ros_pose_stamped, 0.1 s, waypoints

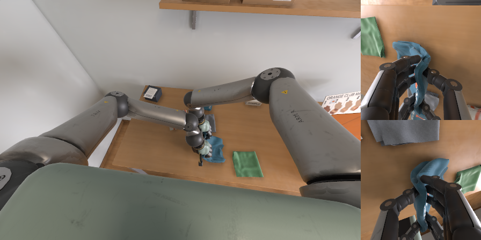R 471 -100 931, -7 -34 -94, 2 -94 33, 6, tips 0 -9 143, 23 8 145, 0 14 147, -23 10 145. L 360 -100 930, 7 -34 -94, 1 94 -34, 5, tips 0 10 143, 23 -9 145, 0 -13 146, -23 -9 145. Base. Head 7 57. Camera 125 9 1624, 53 7 -84, 13 -99 0
right_pose: {position: {x: 0.4711, y: -0.0999, z: 0.9313}, orientation: {x: 0.985, y: 0.003, z: -0.038, w: 0.170}}
right_gripper: {position: 0.0055}
right_thumb: {thumb_x: 0.0000, thumb_y: -0.0094, thumb_z: 0.1432}
right_index: {index_x: 0.0230, index_y: 0.0078, index_z: 0.1449}
right_middle: {middle_x: 0.0000, middle_y: 0.0138, middle_z: 0.1465}
right_ring: {ring_x: -0.0230, ring_y: 0.0097, ring_z: 0.1452}
left_pose: {position: {x: 0.3599, y: -0.1004, z: 0.9297}, orientation: {x: -0.001, y: 0.985, z: -0.170, w: 0.036}}
left_gripper: {position: 0.0054}
left_thumb: {thumb_x: 0.0000, thumb_y: 0.0098, thumb_z: 0.1429}
left_index: {index_x: 0.0230, index_y: -0.0090, index_z: 0.1448}
left_middle: {middle_x: 0.0000, middle_y: -0.0134, middle_z: 0.1462}
left_ring: {ring_x: -0.0230, ring_y: -0.0089, ring_z: 0.1453}
base: {forward: 0.0000, left: 0.0000, turn_left: 0.000}
head: {pan: 0.129, tilt: 0.999}

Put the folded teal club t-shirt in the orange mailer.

right_pose: {position: {x: 0.4714, y: -0.1026, z: 0.9424}, orientation: {x: 0.986, y: 0.001, z: -0.036, w: 0.160}}
right_gripper: {position: 0.0000}
right_thumb: {thumb_x: 0.0000, thumb_y: -0.0006, thumb_z: 0.1392}
right_index: {index_x: 0.0230, index_y: 0.0052, index_z: 0.1439}
right_middle: {middle_x: 0.0000, middle_y: 0.0065, middle_z: 0.1443}
right_ring: {ring_x: -0.0230, ring_y: 0.0068, ring_z: 0.1442}
left_pose: {position: {x: 0.3605, y: -0.1032, z: 0.9416}, orientation: {x: 0.004, y: 0.979, z: -0.199, w: 0.034}}
left_gripper: {position: 0.0001}
left_thumb: {thumb_x: 0.0000, thumb_y: 0.0020, thumb_z: 0.1395}
left_index: {index_x: 0.0230, index_y: -0.0066, index_z: 0.1440}
left_middle: {middle_x: 0.0000, middle_y: -0.0064, middle_z: 0.1440}
left_ring: {ring_x: -0.0230, ring_y: -0.0057, ring_z: 0.1441}
base: {forward: 0.0000, left: -0.0004, turn_left: 0.000}
head: {pan: 0.130, tilt: 0.998}
